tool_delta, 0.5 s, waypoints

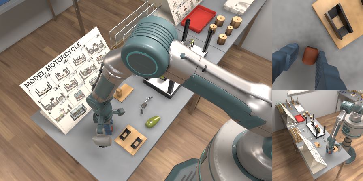R -144 933 394, 1 99 -10, 0 -10 -99, 41. Base. Camera 1706, -2 83 55, 100 2 0

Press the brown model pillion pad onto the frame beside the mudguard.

R501499501500500500474 B500500500
